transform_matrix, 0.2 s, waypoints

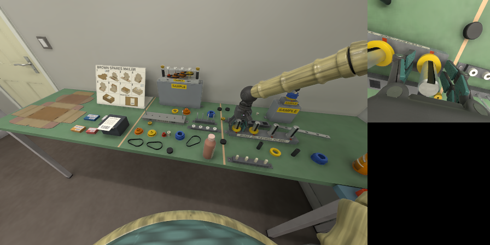R 698 -375 922, 0 0 -100, 26 97 0, 70. Base. Camera 135 -5 1454, 76 -4 -65, -5 -100 0
matrix: -0.966 0.260 0.004 0.698 0.260 0.966 -0.002 -0.375 -0.005 -0.001 -1.000 0.922; gripper: 0.070
base: 0.000 0.000 0.000

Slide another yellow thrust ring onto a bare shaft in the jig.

matrix: -0.966 0.259 0.006 0.698 0.259 0.966 -0.003 -0.375 -0.006 -0.002 -1.000 0.929
